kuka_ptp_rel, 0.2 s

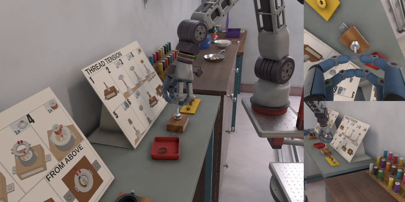R joints -37 13 111 -2 36 -87, 762 333 98, 28 19 -94, -57 82 0, 21, tips 19 -18 131, 18 19 131, -18 6 130, -18 -6 130. Torso joints 276. Base. Camera 729 1150 484, 12 -90 -41, -99 -10 -7

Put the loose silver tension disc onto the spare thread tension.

PTP_REL {A1 0.01, A2 0.32, A3 0.31, A4 0.58, A5 -0.66, A6 -1.21}
GRIP(6.5)
